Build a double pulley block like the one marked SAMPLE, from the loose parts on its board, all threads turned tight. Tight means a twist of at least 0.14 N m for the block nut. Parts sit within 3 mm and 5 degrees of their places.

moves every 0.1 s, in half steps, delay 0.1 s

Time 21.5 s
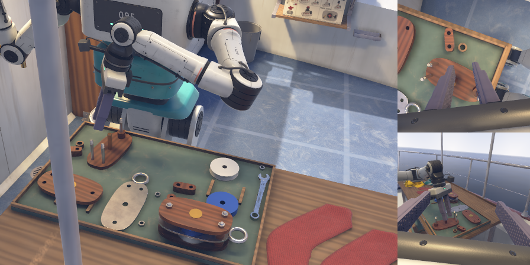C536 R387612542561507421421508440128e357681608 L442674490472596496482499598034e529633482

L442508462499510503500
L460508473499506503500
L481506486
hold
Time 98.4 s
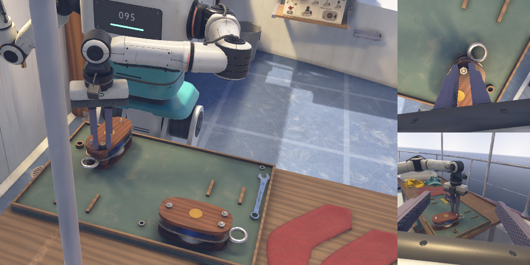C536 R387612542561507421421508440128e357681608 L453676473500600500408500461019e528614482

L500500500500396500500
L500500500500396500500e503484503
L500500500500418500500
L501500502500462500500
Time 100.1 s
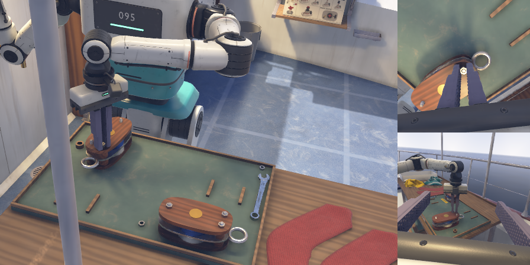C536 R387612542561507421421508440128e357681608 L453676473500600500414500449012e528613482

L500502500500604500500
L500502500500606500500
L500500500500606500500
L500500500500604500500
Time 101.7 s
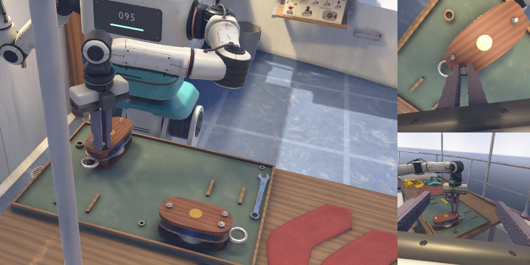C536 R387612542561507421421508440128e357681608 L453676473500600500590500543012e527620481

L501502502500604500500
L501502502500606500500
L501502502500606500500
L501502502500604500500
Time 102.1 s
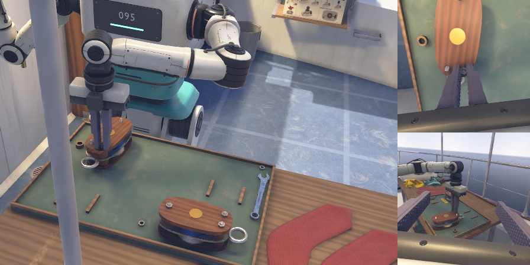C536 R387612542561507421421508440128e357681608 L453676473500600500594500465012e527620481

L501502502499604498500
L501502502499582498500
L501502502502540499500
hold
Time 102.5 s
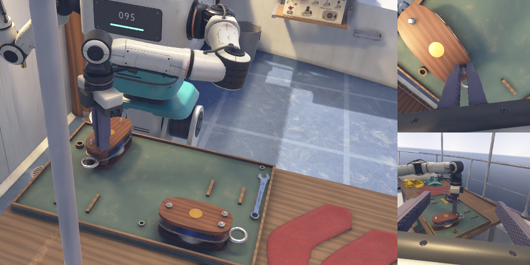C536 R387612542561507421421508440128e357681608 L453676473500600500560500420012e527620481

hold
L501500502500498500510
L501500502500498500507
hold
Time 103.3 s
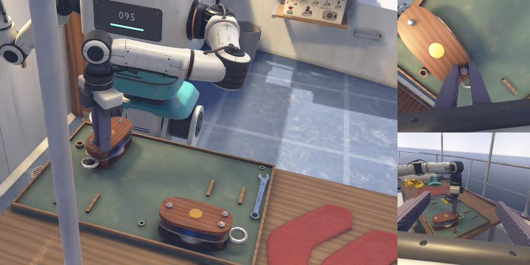C536 R387612542561507421421508440128e357681608 L453677473500600500571500429019e527620481

L500500500500398500500
L500498500500396500500
L500498500500396500500
L500500500500394500500
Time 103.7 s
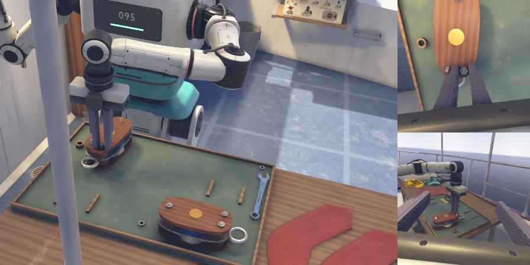C536 R387612542561507421421508440128e357681608 L453676473500600500600500501019e527620481

L500500500500394500500
L500500500500396500500e503490501
L500500500500396500500
L500500500500394500500
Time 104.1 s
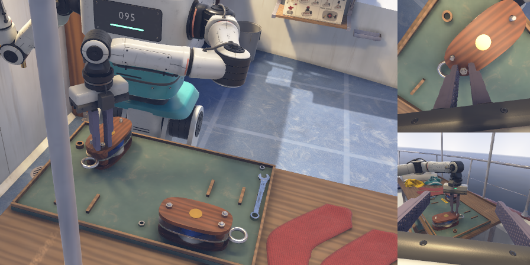C536 R387612542561507421421508440128e356681608 L453676473500600500569500573019e527618481

L500500500500396500500
L500498500498396501500
L500498500498394501500
L500500500500396500500
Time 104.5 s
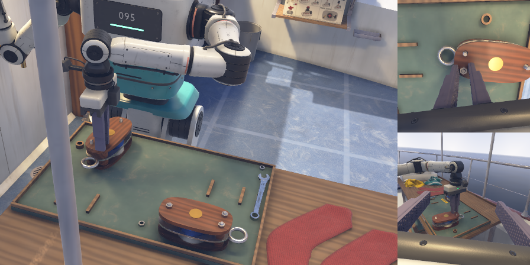C536 R387612542561507421421508440128e356681608 L453676473500600500495500600019e527617482

L500502500500396500500
L500500500500396500500
L500500500500396500500
L500500500500394500500e503490501
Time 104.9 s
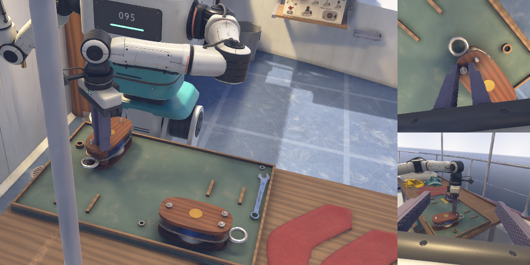C536 R387612542561507421421508440128e356681608 L453676473500600500425500566019e527617482

L500500500498394501500
L500500500498396501500
L500500500500396500500
L500500500500396500500
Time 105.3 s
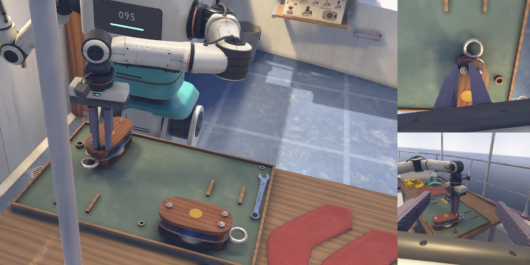C536 R387612542561507421421508440128e357681608 L453676473500600500400500491019e528615482

L500500500500396500500
L500500500500394500500
L500500500500394500500e499484503
L500500500500402500500
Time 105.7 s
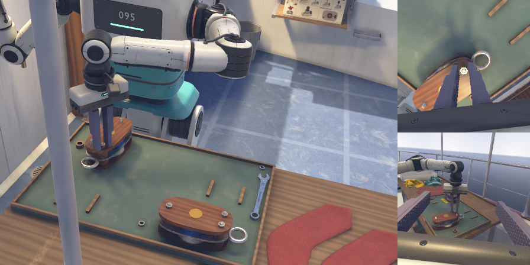C536 R387612542561507421421508440128e357681608 L453676473500600500438500422019e528612482

L500500500500440500500
L500500500
L500500500500498500500
L500500500500500500488
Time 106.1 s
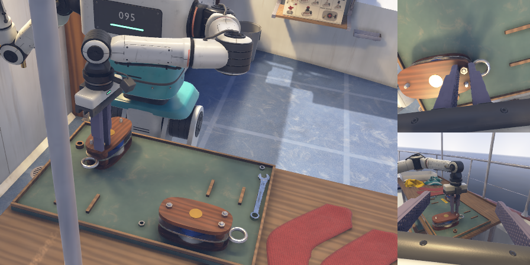C536 R387612542561507421421508440128e357681608 L453676473500600500461500408019e528612482

hold
hold
hold
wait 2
L500500500500508500500
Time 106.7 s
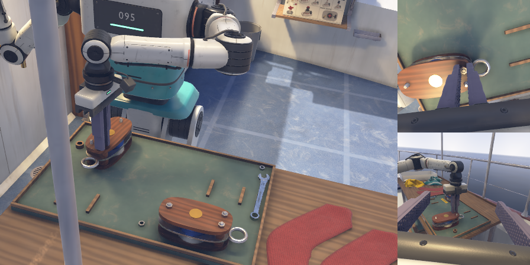C536 R387612542561507421421508440128e357681608 L453676473500600500461500408012e528612482

L500500500500546500500
L500500500500584500500
L500500500500600500500
L500500500500604500500
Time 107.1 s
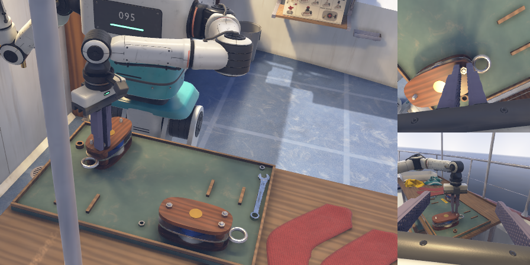C536 R387612542561507421421508440128e357681608 L453676473500600500425500433012e528613482

L500500500500606500500
L500500500500604500500
L500500500500604500500
L500500500500606500500
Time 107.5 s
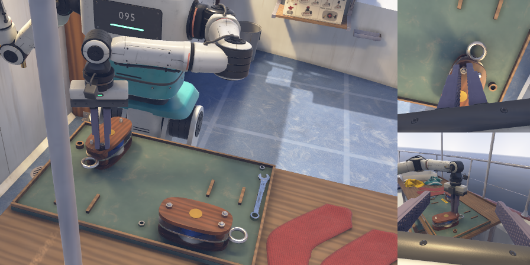C536 R387612542561507421421508440128e357681608 L453676473500600500400500507012e528615482

L500500500500606500500
L500500500500604500500
L500500500500604500500
L500500500500604500500
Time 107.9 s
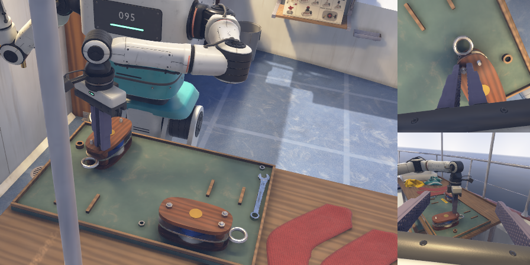C536 R387612542561507421421508440128e357681608 L453676473500600500436500577012e528617482

L500500500500604500500
L498500501500606500500
L498500501499606498500
L498500501500604500500
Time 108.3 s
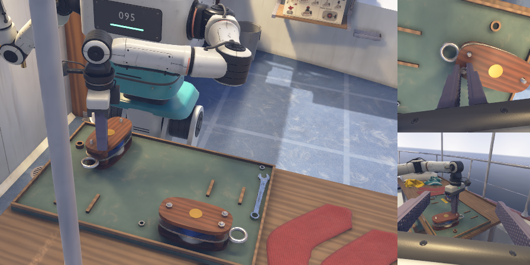C536 R387612542561507421421508440128e357681608 L453676473500600500512500599012e527618481

L500500500500604500500
L500500500500604500500
L500500500502604499500
L500500500500606500500
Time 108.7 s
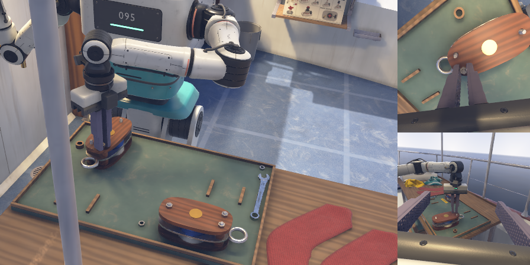C536 R387612542561507421421508440128e357681608 L453676473500600500579500561012e527620481

L501500502500606500500e500498500
L501500502500604500500
L501500502500604500500
L501500502499606498500
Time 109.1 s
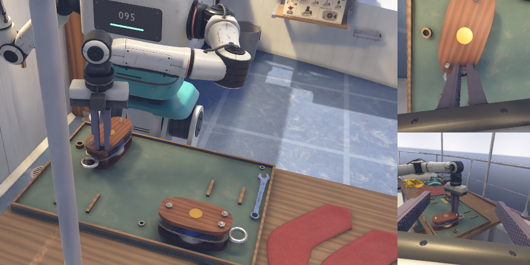C536 R387612542561507421421508440128e357681608 L453676473500600500599500485012e527620481

L501500502499606498500
L501500502502598499500
L501500502502560499500
hold
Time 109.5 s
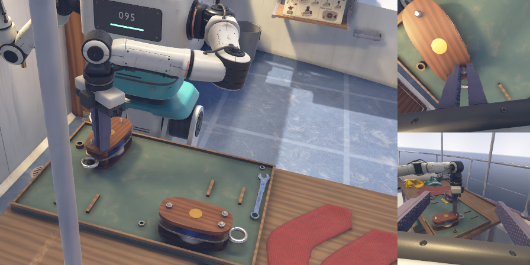C536 R387612542561507421421508440128e357681608 L453677473500600500563500422012e527621481

hold
L501500502500500500500
hold
L501500502500500500510
L500500500500500500507
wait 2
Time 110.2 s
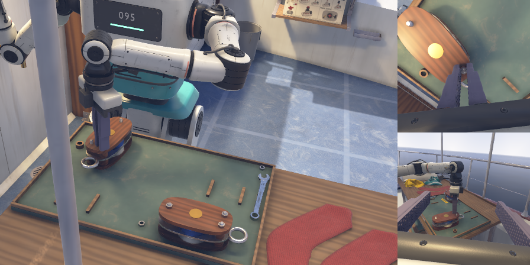C536 R387612542561507421421508440128e357681608 L453677473500600500559500420012e527621481

hold
hold
L500500500500492500500
L500500500500454500500
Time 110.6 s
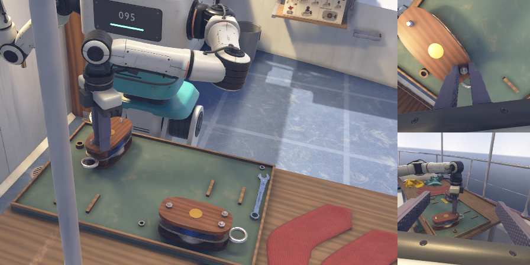C536 R387612542561507421421508440128e357681608 L453677473500600500560500420019e527621481

L500500500500416500500
L500498500500398500500
L500498500500396500500
L500500500500396500500
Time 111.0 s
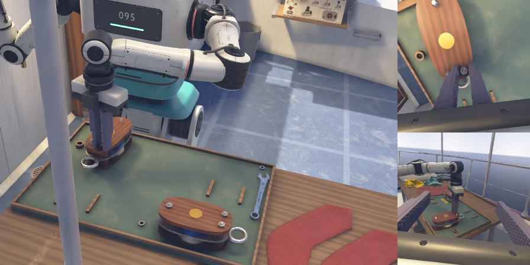C536 R387612542561507421421508440128e357681608 L453676473500600500596500471019e527620481

L500500500500394500500e498488501
L500500500500394500500
L500500500500396500500
L500500500500396500500
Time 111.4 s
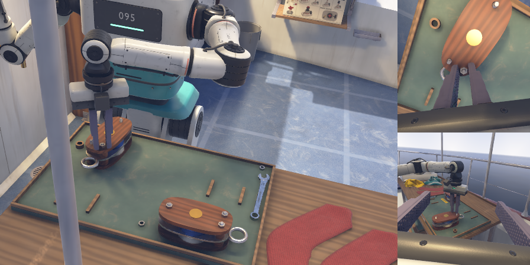C536 R387612542561507421421508440128e356681608 L453676473500600500587500549019e527618481

L500498500500396500500
L500498500500396500500
L500500500500394500500
L500500500500394500500
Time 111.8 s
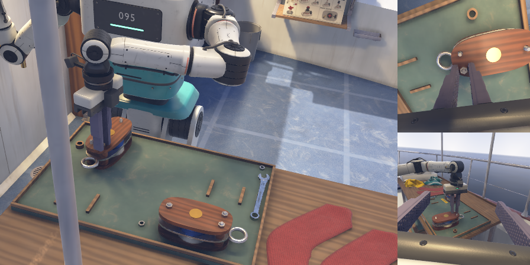C536 R387612542561507421421508440128e356681608 L453676473500600500525500597019e527618481

L500500500498396501500
L500500500498396501500
L500500500500396500500
L500500500500396500500
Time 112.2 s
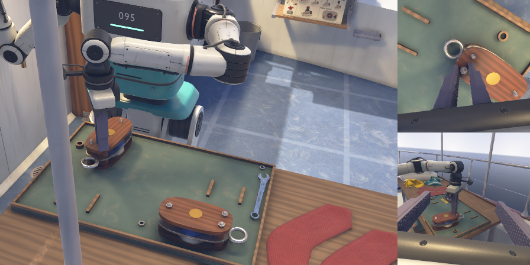C536 R387612542561507421421508440128e356681608 L453676473500600500447500585019e527617482

L500500500500396500500
L500500500500394500500e503490501
L500500500500394500500
L500500500500396500500
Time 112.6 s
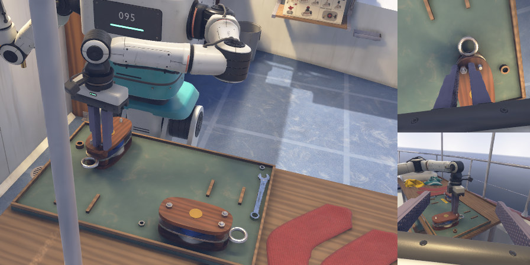C536 R387612542561507421421508440128e357681608 L453676473500600500402500521019e527615482

L500502500500396500500
L500500500500396500500
L501500502500396500500
L500500500499394498500
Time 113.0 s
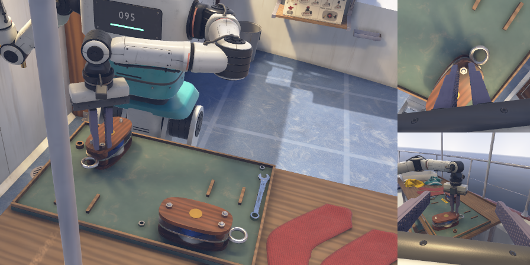C536 R387612542561507421421508440128e357681608 L453676473500600500417500444019e528614482

L500500500499402498500e499484503
L500500500500440500500
hold
L500500500500498500500
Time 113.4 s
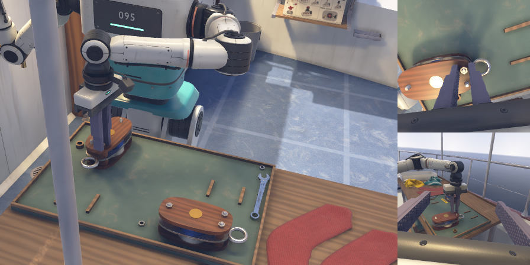C536 R387612542561507421421508440128e357681608 L453676473500600500460500408019e528612482

L500500500500500500488
hold
hold
hold
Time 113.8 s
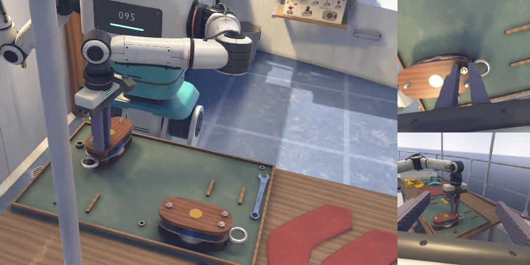C536 R387612542561507421421508440128e357681608 L453676473500600500461500408012e528612482

hold
hold
L500500500500508500500
L500500500500544500500
L500500500500584500500
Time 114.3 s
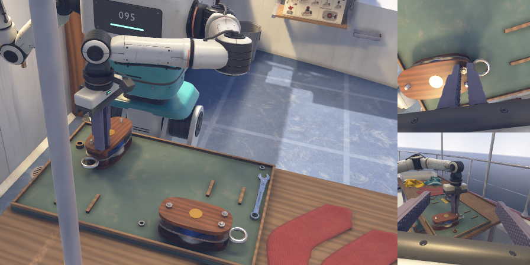C536 R387612542561507421421508440128e357681608 L453676473500600500447500415012e528612482

L500500500500602500500
L500500500500604500500
L500500500500604500500
L500500500500606500500
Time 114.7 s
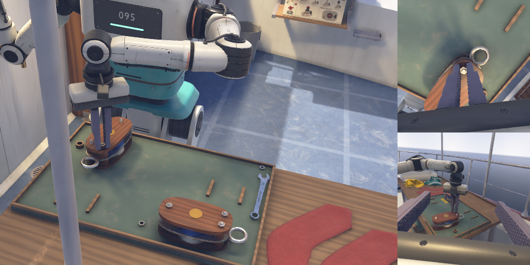C536 R387612542561507421421508440128e357681608 L453676473500600500403500477012e528614482

L500500500500606500500
L500500500500604500500
L500500500500604500500
L500500500500604500500
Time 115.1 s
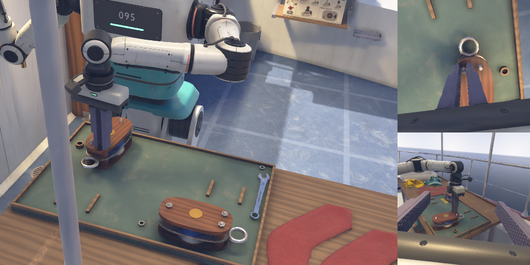C536 R387612542561507421421508440128e357681608 L453676473500600500416500555012e528616482

L500500500500606500500
L500500500500606500500
L500500500500604500500
L500500500500604500500
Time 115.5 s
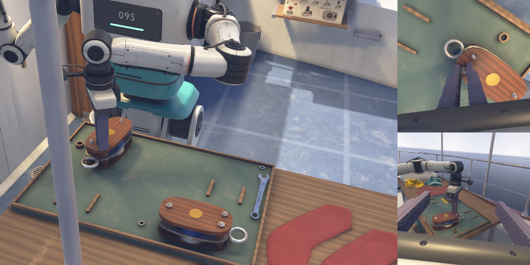C536 R387612542561507421421508440128e357681608 L453676473500600500482500598012e528618481

L500500500500606500500
L500500500500606500500
L500500500499604498500
L500500500499604498500
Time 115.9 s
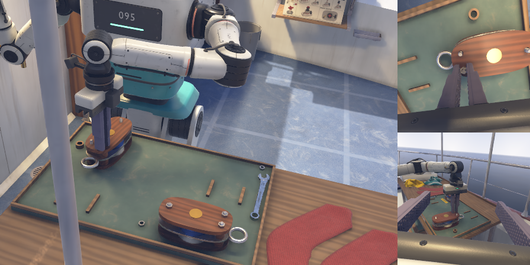C536 R387612542561507421421508440128e357681608 L453676473500600500558500581012e527619481

L500500500500604500500
L500500500502606499500
L500500500502606499500
L500500500500604500500
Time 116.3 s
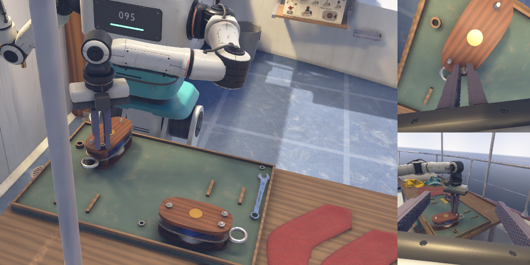C536 R387612542561507421421508440128e357681608 L453677473500600500599500514012e527620481

L500500500500604500500
L500500500500604500500
L500500500500606500500e500498500
L500500500500598500500
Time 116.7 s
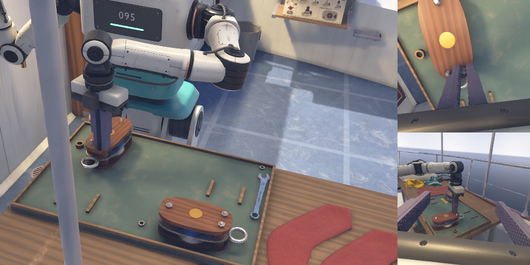C536 R387612542561507421421508440128e357681608 L453677473500600500578500438012e527621481

L500500500500560500500
L500500500500520500500
hold
hold
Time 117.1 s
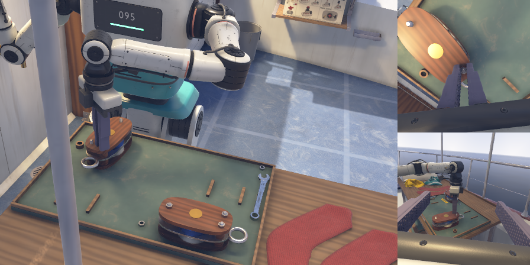C536 R387612542561507421421508440128e357681608 L453677473500600500559500419012e527621481

L500500500500500500510
L500500500500500500507
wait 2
L500500500500476500500
L500500500500434500500
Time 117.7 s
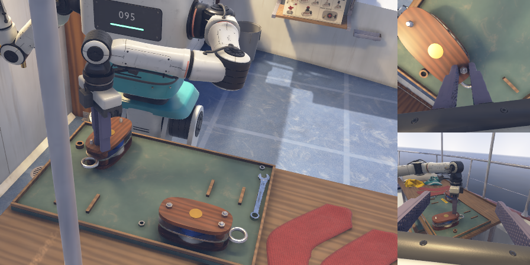C536 R387612542561507421421508440128e357681608 L453677473500600500561500421019e527621481

L500498500500404500500
L500498500500396500500
L500500500500396500500
L500500500500396500500
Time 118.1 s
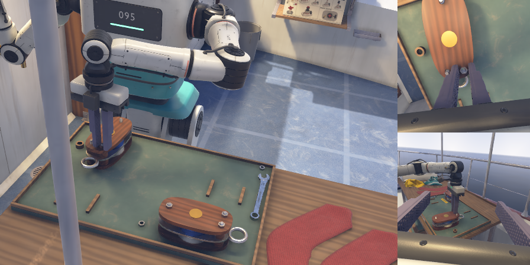C536 R387612542561507421421508440128e357681608 L453676473500600500598500480019e527620481

L500498500500394500500
L500498500500394500500e498488501
L500500500500396500500
L500500500500396500500
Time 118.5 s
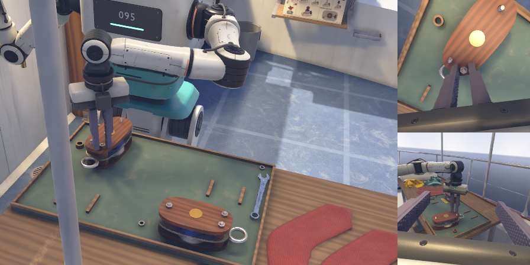C536 R387612542561507421421508440128e357681608 L453676473500600500582500557019e527618481

L500500500500396500500
L500500500498396501500
L500500500498394501500
L500500500500394500500
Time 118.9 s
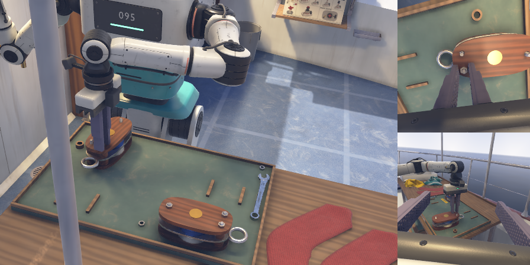C536 R387612542561507421421508440128e357681608 L453676473500600500516500599019e527618481

L500500500500396500500
L500498500500396500500
L501498502500396500500
L500500500500396500500e501486502
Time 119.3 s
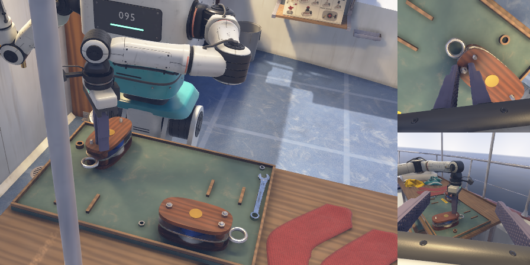C536 R387612542561507421421508440128e357681608 L453676473500600500440500580019e527617482

L500500500498394501500
L500500500498394501500
L500500500500396500500
L500500500500396500500
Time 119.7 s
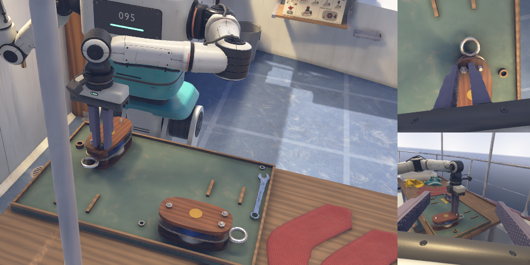C536 R387612542561507421421508440128e356681608 L453676473500600500401500512019e528614482

L498500501500396500500
L500500500500396500500
L500500500500394500500
L500500500500394500500
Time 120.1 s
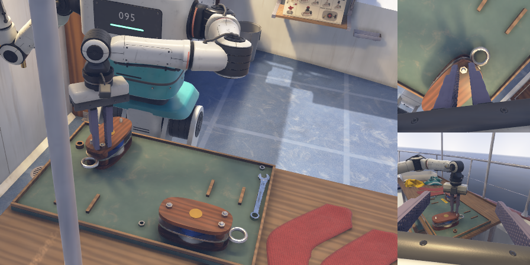C536 R387612542561507421421508440128e356681608 L453676473500600500423500437019e528613482

L500500500500420500500
L500500500500462500500
hold
hold
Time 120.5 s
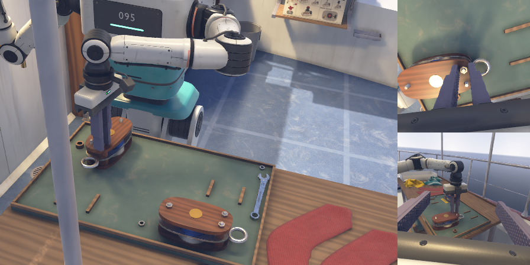C536 R387612542561507421421508440128e356681608 L453676473500600500460500408019e528612482

L500500500500502500488
hold
hold
hold
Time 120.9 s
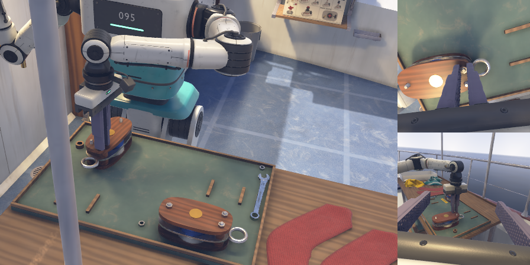C536 R387612542561507421421508440128e356681608 L453676473500600500460500408012e528612482

L500500500500524500500
L500500500500568500500
L500500500500598500500
L500500500500606500500
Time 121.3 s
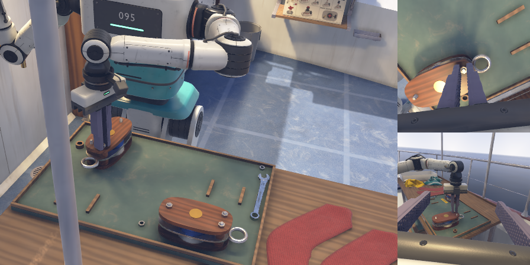C536 R387612542561507421421508440128e356681608 L453676473500600500424500435012e528613482

L500500500500608500500
L500500500500608500500
L500500500500606500500
L500500500500606500500
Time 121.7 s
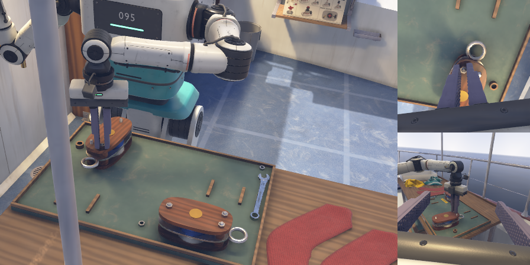C536 R387612542561507421421508440128e356681608 L453676473500600500401500511012e528615482

L500500500500608500500
L500500500500608500500
L500500500500608500500e500498500
L500500500500608500500
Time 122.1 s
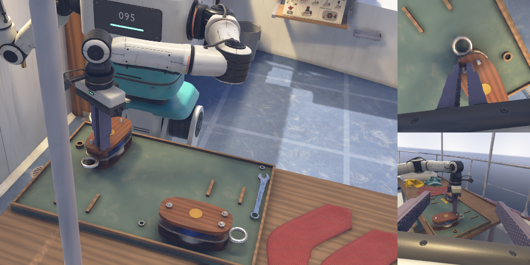C536 R387612542561507421421508440128e356681608 L453676473500600500441500581012e528616482

L500500500500608500500
L500500500500608500500
L500500500499606498500
L500502500499606498500
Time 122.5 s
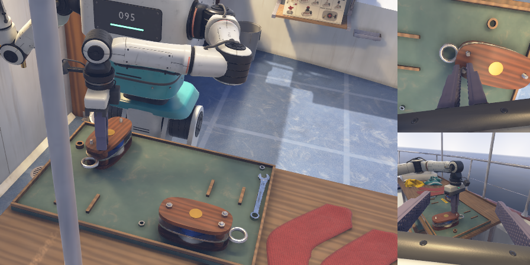C536 R387612542561507421421508440128e357681608 L453676473500600500519500598012e527618481

L500504500500608500500
L500504500502608499500
L500506500502608499500
L500506500500608500500
